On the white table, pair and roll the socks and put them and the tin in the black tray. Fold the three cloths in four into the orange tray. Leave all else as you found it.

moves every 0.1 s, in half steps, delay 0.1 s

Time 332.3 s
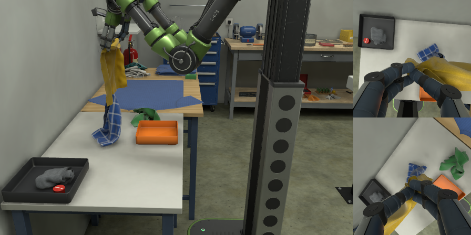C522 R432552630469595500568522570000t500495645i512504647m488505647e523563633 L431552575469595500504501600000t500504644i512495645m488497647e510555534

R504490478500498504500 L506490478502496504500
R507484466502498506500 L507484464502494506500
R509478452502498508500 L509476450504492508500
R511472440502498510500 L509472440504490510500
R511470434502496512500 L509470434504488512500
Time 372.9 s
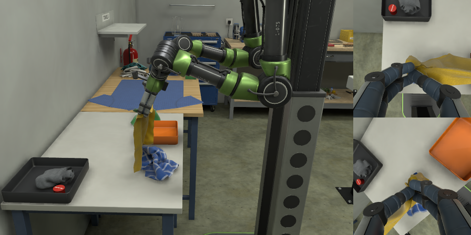C522 R473599572463593500567526570000t500495645i512504646m488505647e588566606 L472599516462593501510503599000t500502643i512495646m488497647e574569488

R498502500 L498502500
R492508500 L492508500500502500500
R486516502500502500500 L486514502498504500500
R478522502 L478522502498506498500
R472526502498504498500 L472526504498506498500
R468528503 L468530503498508498500
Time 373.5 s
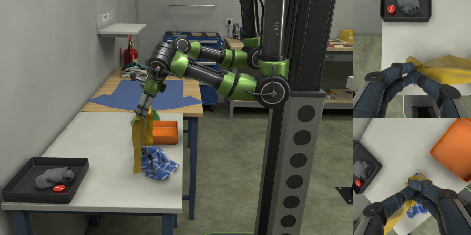C522 R471601572463593501567526569000t500495645i512504646m488505647e586567605 L470601517463593501511504599000t500502643i512495646m488497647e572569488

R468530505498504498500 L466530503496508498500
R468530505 L466528503496508500500
R466528503 L466526505496506500500
R464522503498504500500 L466522505498506500500
R462518503 L462518503498506498500
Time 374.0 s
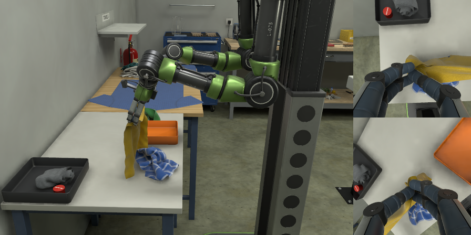C522 R463608572464593500569526568000t500495645i512504646m488505647e579568603 L462608517464593500517506598000t500502643i512495645m488497647e564569489

R460514503498504498500 L460514503498506498500
R458512503 L458512503498506498500
R458512503500504498500 L458512503498506498500
R458512503 L458512501498506498500
R458512503 L460512501498506500500
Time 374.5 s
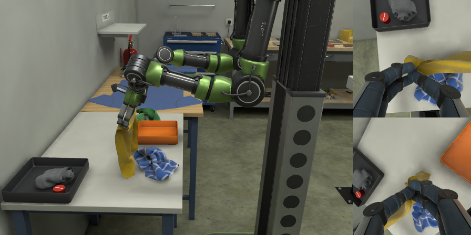C522 R454612573465594500571526566000t500495645i512504646m488505647e571569601 L453612518465594501521507597000t500502643i512495645m488497647e554569490

R460514503498502500500 L460514501498506500500
R462518503498502500500 L462518503498506500500
R462520503 L462520503
R464524501500502500500 L462522503498504500500
R464524501 L464524503
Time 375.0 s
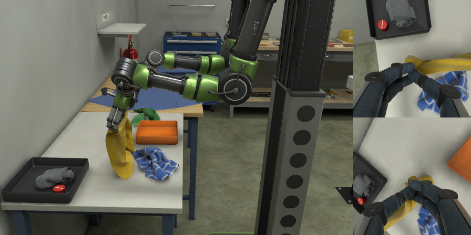C522 R444616573466594500572526564000t500495645i512504646m488505647e561569599 L443616518466594501525508596000t500503643i512495646m488497647e543567491

R468522501500502500500 L468520501498504502500
R472516502 L474518500
R482510502 L482510500
R490506500 L490506500
hold
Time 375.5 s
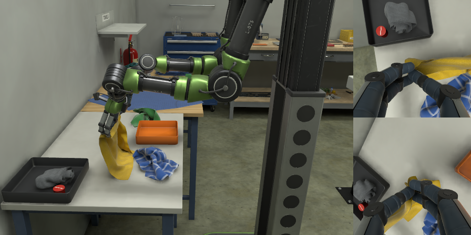C522 R438620574466594501573526564000t500495645i512504646m488505647e555569598 L437620518466594500527510596000t500503643i512495646m488497647e537565492

hold
R502498500
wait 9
R502498500498502500500
R504496502 L504496502
R504494504 L504494504500502498500
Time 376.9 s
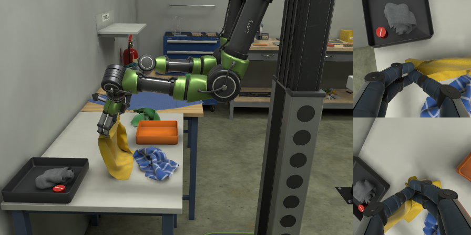C522 R437620574466594500573526563000t500495645i512504646m488505647e555569598 L437620518465594500527510596000t500503643i512495646m488497647e537565492

R506492506500502500500 L506492504
R506490508500504500500 L506490506
R508488508498506500500 L508490506
R508488508 L508490506
R508488508498504500500 L508488506500502500500
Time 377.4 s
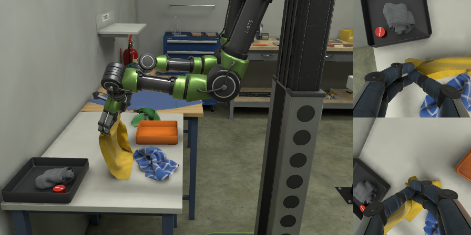C522 R438619575466594500574527561000t500495645i512504646m488505647e556569598 L437619519466594501528509596000t500503643i512495646m488497647e537565492

R508488508498504500500 L506488506
R508488508 L506488506
R506488508500504500500 L506488506498502498500
R506488508500504500500 L508488506
R506488508498506498500 L506488506
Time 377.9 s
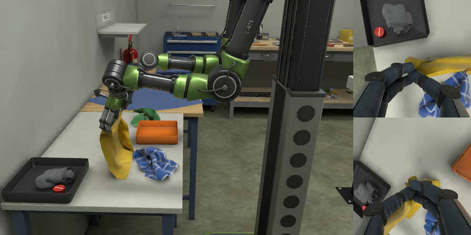C522 R439617577466594500576527559000t500495645i512504646m488505647e558569599 L438617521467594501529509595000t500503643i512495646m488497647e538566492

R508488508 L508488506
R508488510498504500500 L508488506500502500500
R508488510498504500500 L508488506
R508488510498504500500 L506490506
R508488508500504498500 L506490506
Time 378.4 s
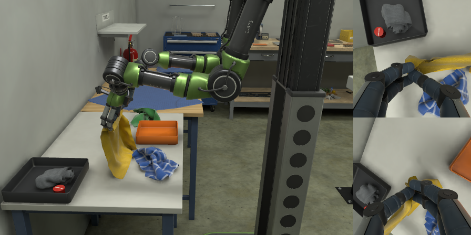C522 R440614578467594500578527556000t500495645i512504646m488505647e559569599 L440614522467594501530510595000t500503643i512495646m488497647e538566493

R508490508500504500500 L506490506500502498500
R508490508498504500500 L508488508
R508490510498504500500 L508488508
R508490512498504498500 L508490508
R508490512500504498500 L508490508498502500500
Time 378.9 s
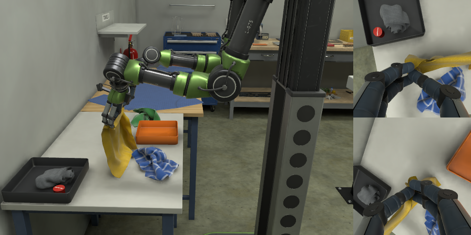C522 R442612580467594500580528554000t500495645i512504646m488505647e560569599 L441612523468595501531510595000t500503643i512495646m488497647e538566493

R508490510500504500500 L508490508
R508492510500504500500 L508490508
R508492510498504500500 L510492508500502498500
R508492512498504498500 L510492508
R508490512 L508492506500502498500
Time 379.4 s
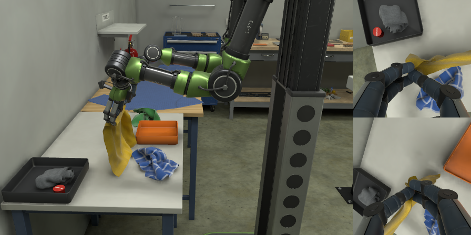C522 R443611583468595500581527551000t500495645i512504646m488505647e561569599 L442611525468595500532510594000t500503643i512495646m488497647e539566493

R508492512500504500500 L508490506
R508492510500504500500 L508490506500502500500
R508494508 L508492506500502500500
R506494506 L506494506
R504496504498502500500
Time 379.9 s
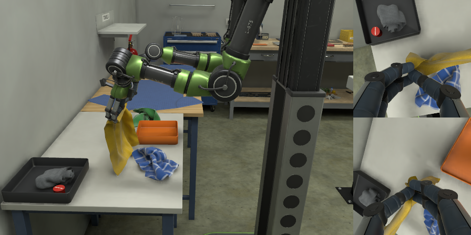C522 R444609585469595501583527549000t500495645i512504646m488505647e563569599 L443609527469595501534510594000t500503643i512495646m488497647e539566494

R502496502
L502498500
R502498500500500500500
hold
hold
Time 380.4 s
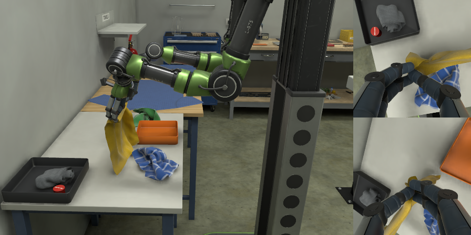C522 R445609586469595500583527548000t500495645i512504646m488505647e563569599 L444609527469595501534510594000t500503643i512495646m488497647e539566494

hold
hold
hold
hold
hold
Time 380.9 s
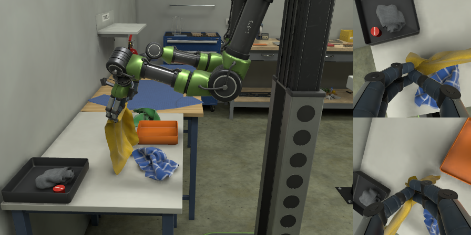C522 R445609586469595500583527548000t500495645i512504646m488505647e563569599 L444609527469595501534510594000t500503643i512495646m488497647e539566494

hold
R502496500 L502496500
Re496510500 Le496508502
Re494518500 Le494516502
Re492528500 Le492526502
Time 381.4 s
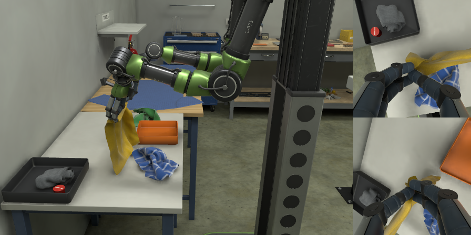C522 R445609586469595500583527548000t500495645i512504646m488505647e563569599 L444609527469595501534510594000t500503643i512495646m488497647e539566494

Re492536500 Le490532502
Re490542500 Le488538502
Re488546500 Le486544502
Re486550498 Le486546502
Re484550498 Le484546504
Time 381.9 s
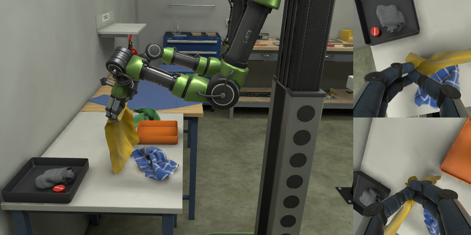C522 R445609586469595500583527548000t500495645i512504646m488505647e561579599 L444609527469595501534510594000t500503643i512495646m488497647e537575494

Re484550498 Le484546504
Re482546498 Le482542504
Re482542498 Le484538504
Re484536498 Le484532502
R502500500e486528498 L502500500e488526502
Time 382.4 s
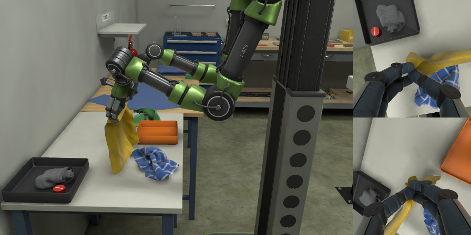C522 R445609586469595500583527548000t500495645i512504646m488505647e559587599 L444608527469595501534510594000t500503643i512495646m488497647e535583495

R502500500e490520500 Le490518502
hold
hold
hold
hold
R502502498 L502502498498502500500
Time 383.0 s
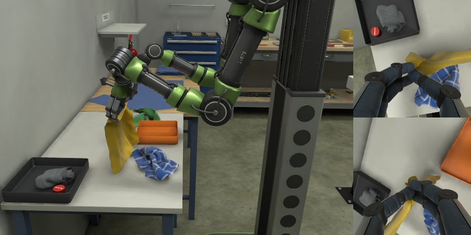C522 R445609586469595500583527548000t500495645i512504646m488505647e557591599 L444609527469595501534510594000t500503643i512495646m488497647e533587495

R500504498 L502504498
R498512496500500498500 L500512496
R496520494 L496520494498502498500
R492528492500502498500 L492528490498504498500
R488532490500504498500 L488534490498506498500
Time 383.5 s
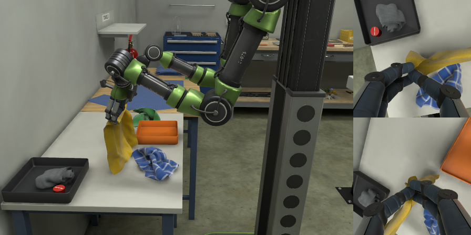C522 R444611585470595500584527548000t500495645i512504646m488505647e557591599 L443611526470595500535511593000t500503643i512495646m488497647e533587495

R484534490 L484536490498506498500
R480534490498504498500 L482536492498506498500
R478534494498504498500 L478532492498506498500
R476532496498504498500 L476532494498506498500
R474532496500504498500 L474532496498506500500
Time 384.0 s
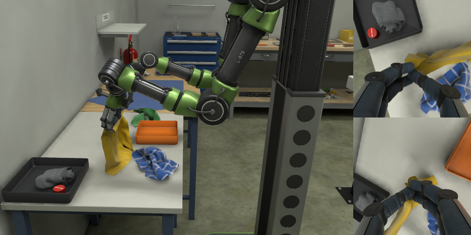C522 R440619583471596500585525546000t500495645i512504646m488505647e555591599 L439619525472596500540512591000t500503643i512495646m488497647e531586495

R472532496500504498500 L472532496498506500500
R472532496498506500500 L472532496498506500500
R472530496498506500500 L472530496498506498500
R472530498498506500500 L472530498498506498500
R472530498 L472530498498508498500
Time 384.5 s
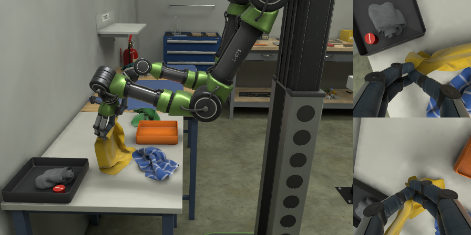C522 R433626582473596501587525542000t500495645i512504646m488505647e550590598 L433626524473596500544513589000t500503643i512495646m488497647e525583495

R472528498498504500500 L472528498
R472528498498504498500 L472528498498506500500
R472530498498506498500 L472528498498506500500
R470530501 L472530498498506500500
R470530501500504500500 L470528499498506500500
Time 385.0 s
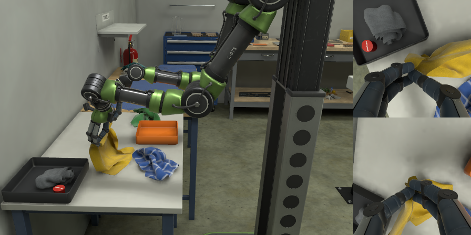C522 R427632582474597500589524539000t500495645i512504646m488505647e544589597 L426633524474597500548513587000t500502643i512495646m488497647e519580496

R470528501500504500500 L470528499498506500500
R472528500498506500500 L470528501500506500500
R470526499 L470528501500506500500
R470526501498506500500 L470528501498508500500
R470526501 L470526501498508500500
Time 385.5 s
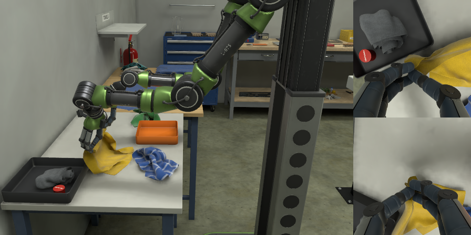C522 R420639582474597500590524536000t500495645i512504646m488505647e537587597 L419639524474597500552514584000t500502643i512495646m488497647e511575497

R474524500500504502500 L474524500498506500500
R478520500500504502500 L478520500498504500500
R486514500 L486512500
R492508500 L492506500500502502500
hold
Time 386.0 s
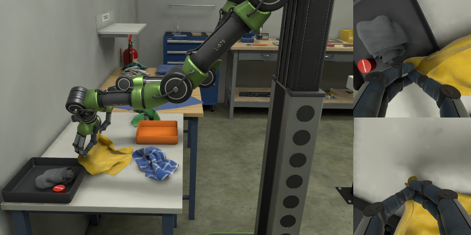C522 R414644582474597501591524533000t500495645i512504646m488505647e531585596 L414644524475597500555515582000t500502643i512495646m488497647e503569498

hold
hold
R504496500 L504496500
R506494500 L508492500
R514486500 L516484500500498500500
R522478500500498502500 L524476500502496502500
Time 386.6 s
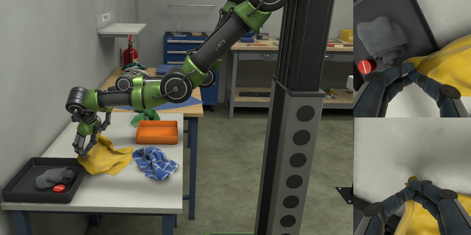C522 R414644582474597501591524533000t500495645i512504646m488505647e531585596 L414644524474597500555515582000t500502643i512495646m488497647e502569498

R528468500 L532466499502494502500
R534464499500496502500 L538460501502492502500
R538462499500496502500 L542454501502492502500
R538462499500496502500 L542454501502492504500
R538460501500496504500 L542454499504492504500
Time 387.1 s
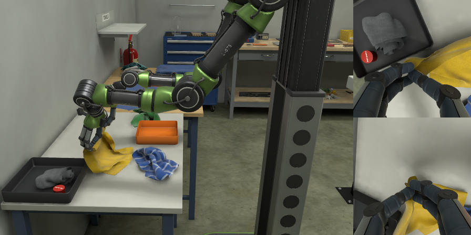C522 R421637582472596500590526535000t500495645i512504646m488505647e537588597 L420636524473596500551515585000t500502643i512495646m488497647e512576497

R538460501 L542454499504492504500
R538460501502496504500 L544454499504492502500
R540460499502496502500 L544454501502492502500
R540460499502496502500 L542454501502490502500
R540460499500496504500 L542454501502490504500
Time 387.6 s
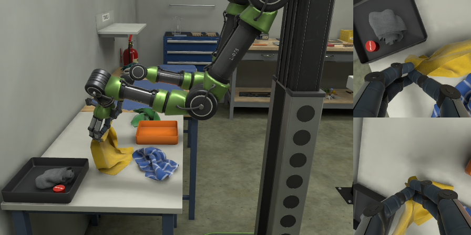C522 R428629583470595500588528538000t500495645i512504646m488505647e546590598 L429626524470595501545514588000t500502643i512495646m488497647e522582495

R540462501500496504500 L542454501504490504500
R538462501502496504500 L542452501504488504500
R540462501502496504500 L542452501506488504500
R540462499 L542454501504488504500
R542462499500498504500 L540454501504488504500
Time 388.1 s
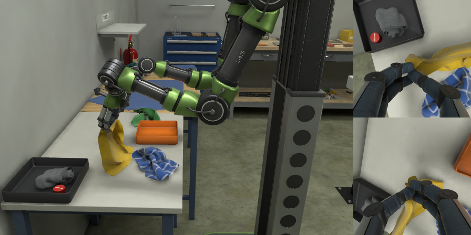C522 R437620583467594500586530541000t500495645i512504646m488505647e555591599 L438616524467594501537512592000t500502643i512494646m488497647e532586494

R540462501500498504500 L540454501504488504500
R540462501502496504500 L540452501506488504500
R538462501502496504500 L540454501506488504500
R536466499502498504500 L536458501504488504500
R530470499500498504500 L532464499502490504500
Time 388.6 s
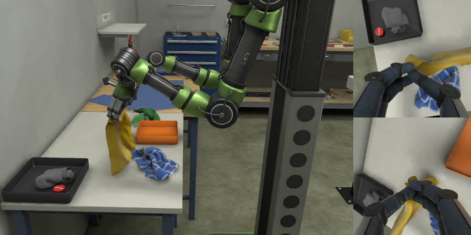C522 R444613583464593500584532543000t500495645i512504646m488505647e561592599 L446607525464593501529510595000t500502643i512494646m488497647e538588494

R522480500 L522474500502492502500i500514493
R514486500 L514486500
L508494500
L504496500
hold
